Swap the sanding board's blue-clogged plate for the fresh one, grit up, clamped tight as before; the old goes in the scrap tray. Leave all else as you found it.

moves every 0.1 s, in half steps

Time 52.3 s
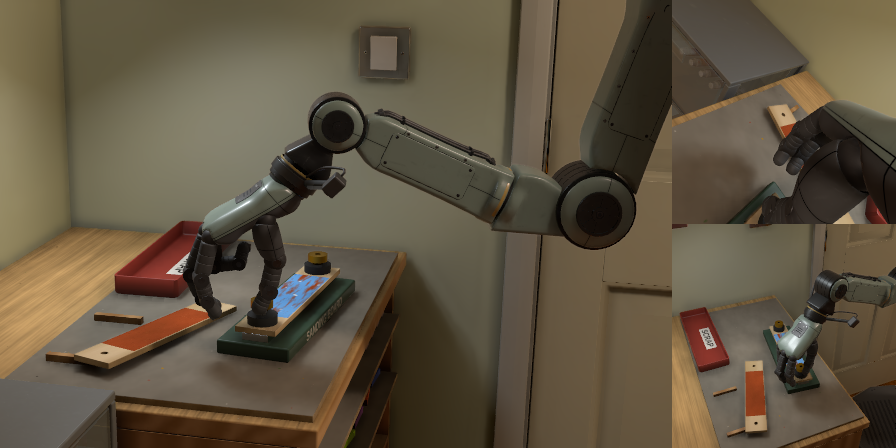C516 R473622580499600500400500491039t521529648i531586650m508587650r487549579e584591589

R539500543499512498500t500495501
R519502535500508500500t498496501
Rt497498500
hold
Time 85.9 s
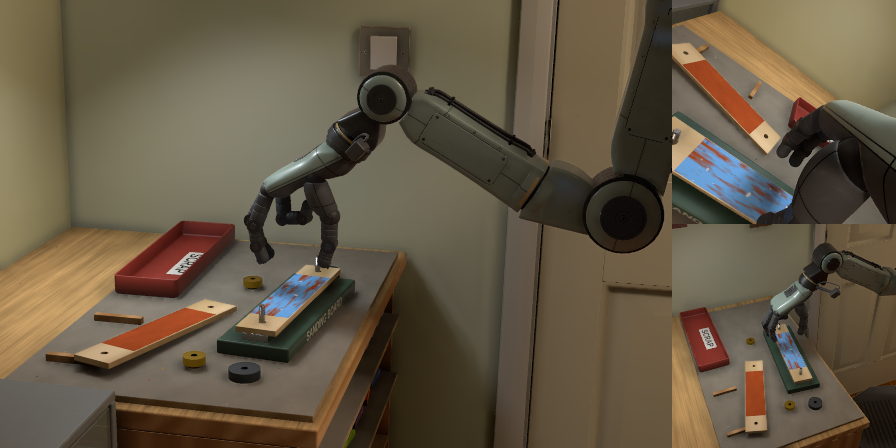C516 R487617614500600501405500531068t519512648i531600650m508600650r487548579e595593593

R477502421
R483504436
R488508455
R492510474
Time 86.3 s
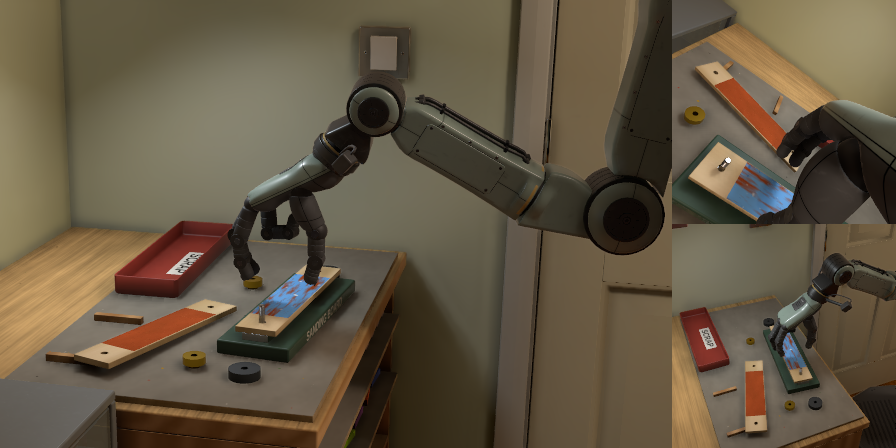C516 R484618601500600501405500531068t519512648i531600650m508600650r487548579e594593590

R497506488
hold
hold
R499522503
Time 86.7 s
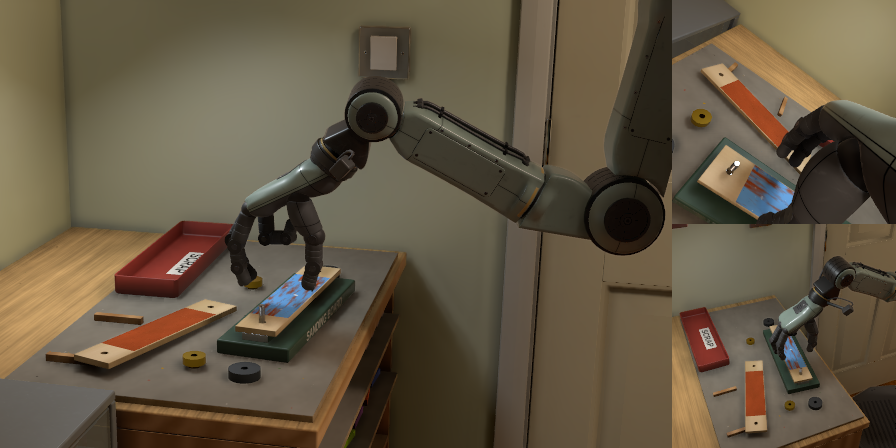C516 R483619598500600500405500531068t519512648i531600650m508600650r487548579e593593590

R499544503
R501548502
R501540502t500504500i500498500m500498500
R501528502t500507500i500495500m500495500
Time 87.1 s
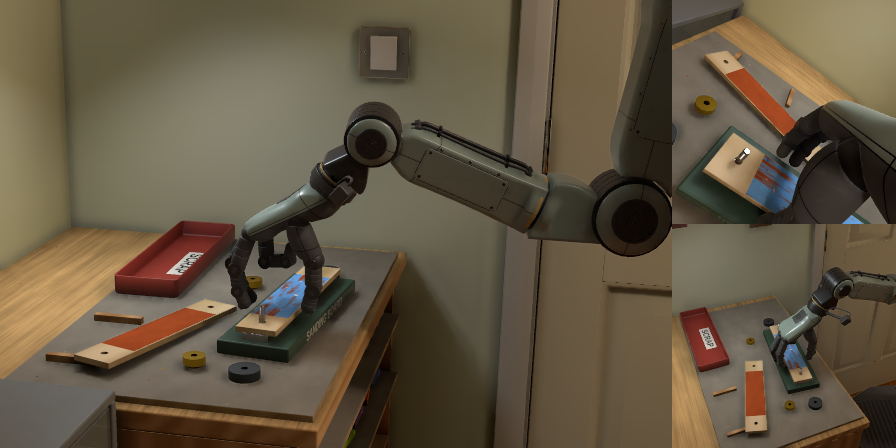C516 R483628598500600500405500531067t519513648i531599650m508599650r487548580e596593590

R500514500t500510500i500492500m500491500
R500504500t500505500i500490500m500490500
Rt500503500i500495500m500495500
Rt501506500m500497499
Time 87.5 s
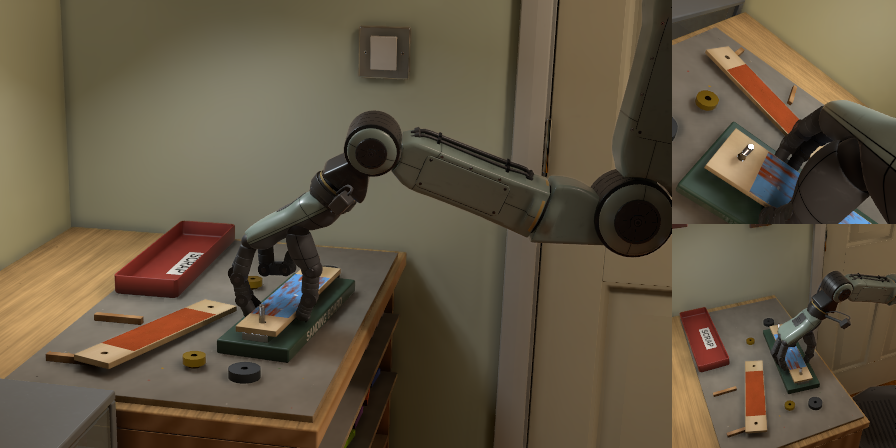C516 R483630599500600500405500531053t519519649i531591650m508592650r487548580e597593590

Rt502522496i499491498m499490497r500500497
Rt503537490i498483496m499483494r500500496
R500492500t504541488i498481496m499481494
R500484500t504541487i498478495m499478493r500500497
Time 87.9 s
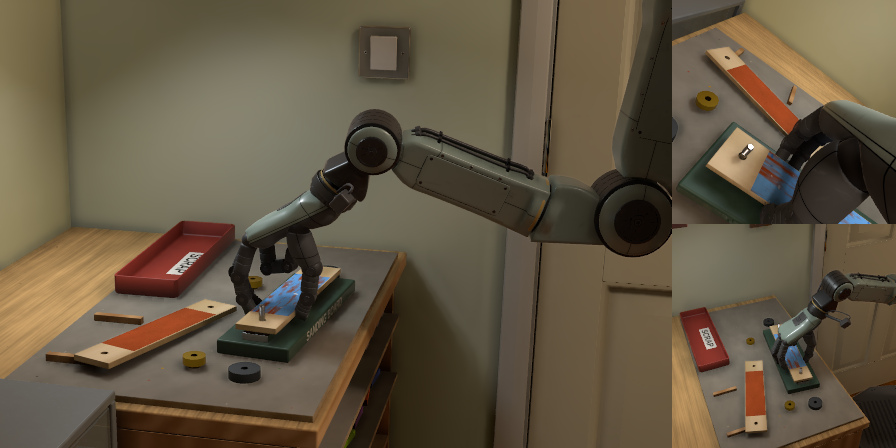C516 R483629598500600500405500530050t519522648i530591650m508591650r487548576e597593590

R500470500t504540488r500500497
R500460500t504537489i499480496m500480494r500500497
R500452500t503534491i499482497m500482495r500501497
R498450504t503530493i499484498m500484496r500501497
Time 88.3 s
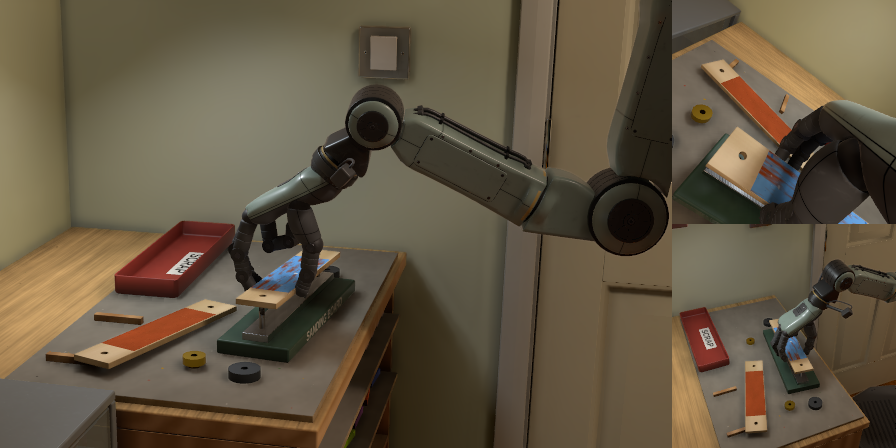C516 R483620599499600500405499530050t519522649i531591650m509591650r487549572e595593590

R481458525t502526494i499486498m499486496r500501497
R461468549499498498500t502523495i499487498m499487497r500501497
R447480568499496498500t501521496i499489498m499488497
R439492581500496500500t501519496m499489497r500501498
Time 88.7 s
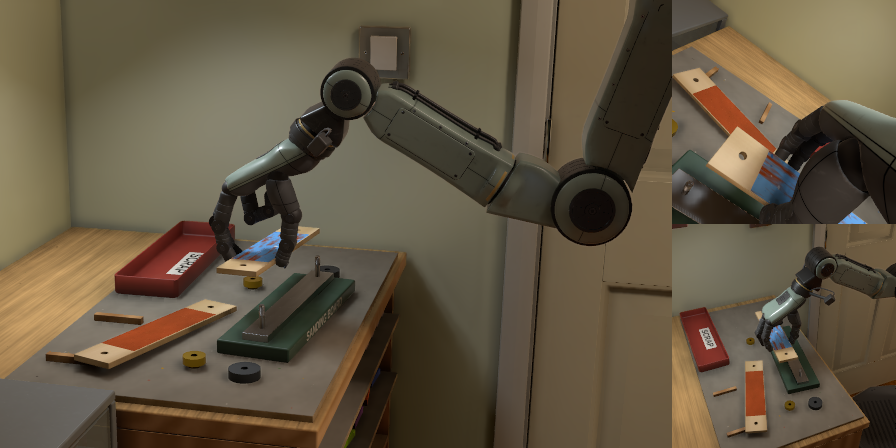C516 R474614610500600499404501529051t519521649i531591650m508591650r487550568e584591593

R435498586498496501500t502520496r500502499
R437498585498496501500t502524495i499488498m500487496
R437498585501496502500t502528494i498486498m500485496
R437498585501496502500t503530493i498485497
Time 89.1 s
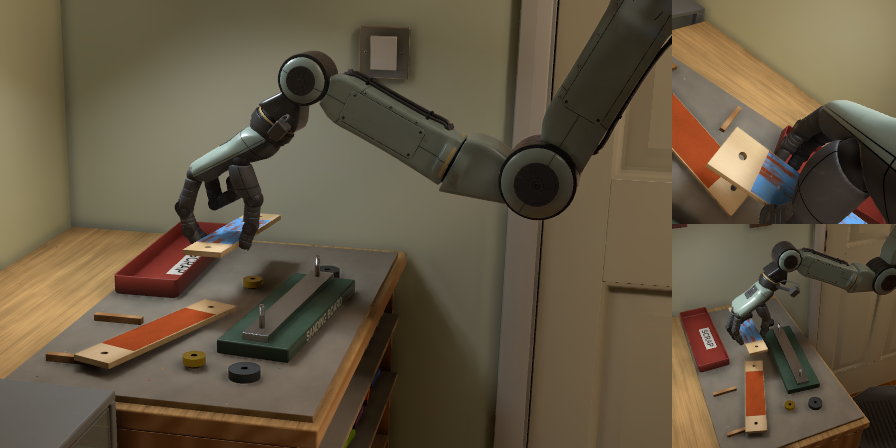C516 R460614629501600498403501525050t519521648i531590650m509591650r487552567e570585602

R434498584499496503500
R435500586
R438504584501496502500
R439506578501496502500
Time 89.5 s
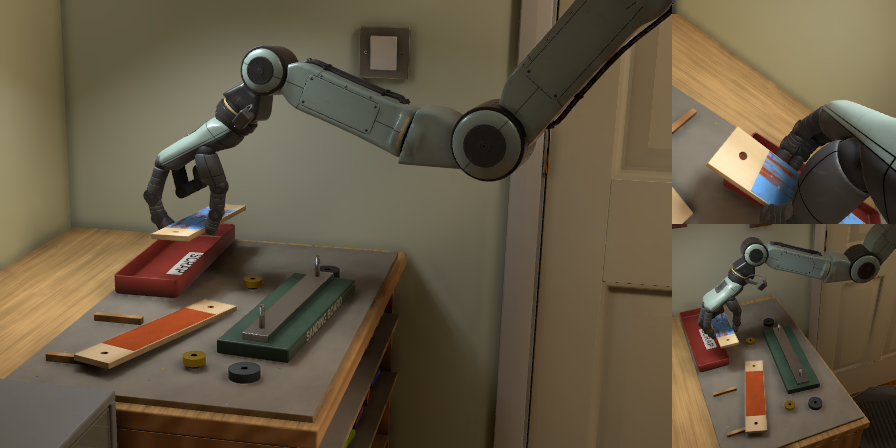C516 R447615645501600497403501523050t519521648i530590650m509591650r487552567e555575613

R445510569501496502500
R456518557t502529494i499486498
R471524539499498503500
R485526520499496503500
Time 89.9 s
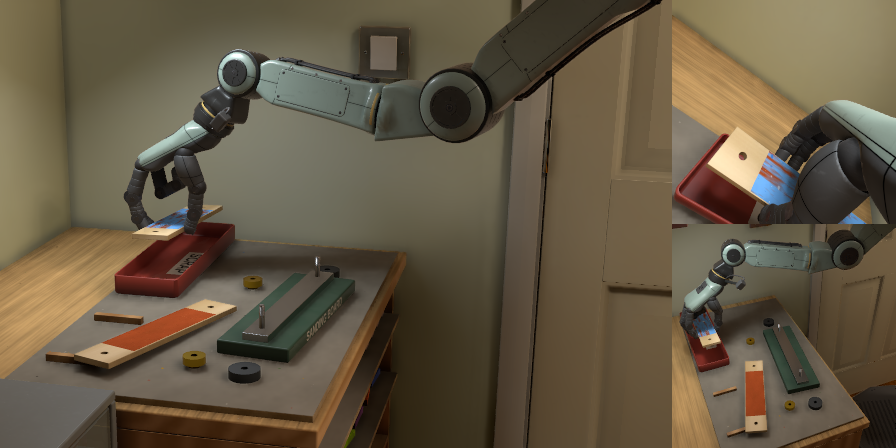C516 R437619659501600496402501520050t519521649i531590650m509591650r487552567e545564622

R495518506t502527494i499487498m499486496
Rt502526495m499487496
Rt502525495i499488498
hold
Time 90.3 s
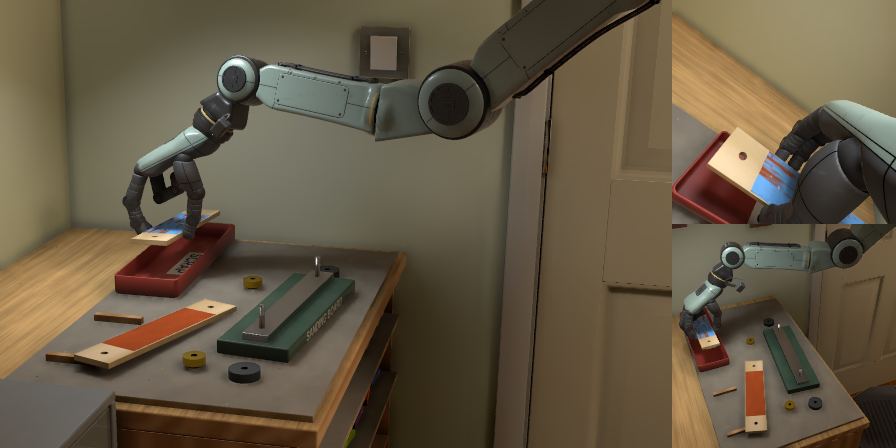C516 R437621659500600496402501519050t519521649i531590650m508591650r487552567e545563622

R500502500t502524495
R499514503497500502500t502525495
R501530504494500502500
R501536504496500501500
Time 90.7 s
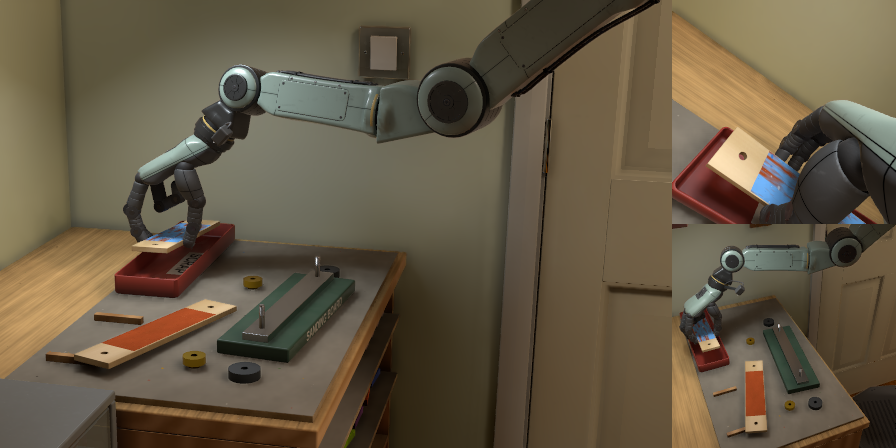C516 R437624660499600494402500519050t519521649i531590650m508591650r487552567e545562623

R500532500
R499524498
R499516498t502521496i499490498m500490497
R500510500t501508499i500496499m500496499
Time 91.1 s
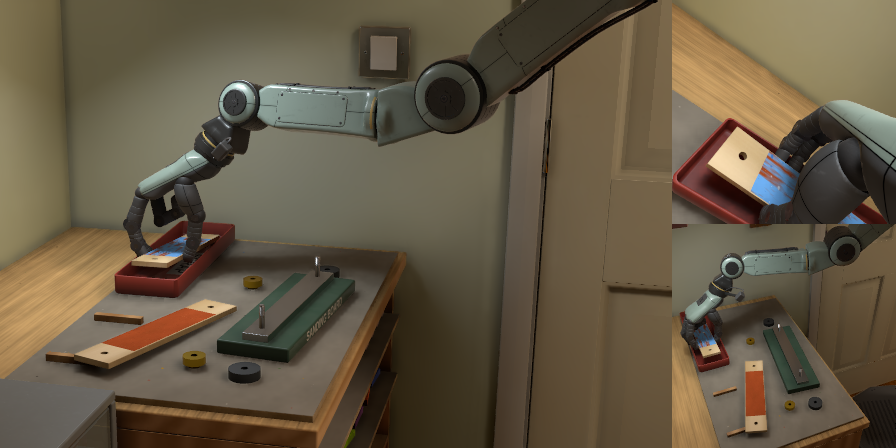C516 R437630660499600493402500519051t519521649i531591650m508591650r487552567e544561624

Rt500499500i500501500m500501500
R500500500
Ri500501500m500501500
Rt500499500i500501500m500501500
Rt500498500i500503500m500503500
R500500500498500501500i500502500
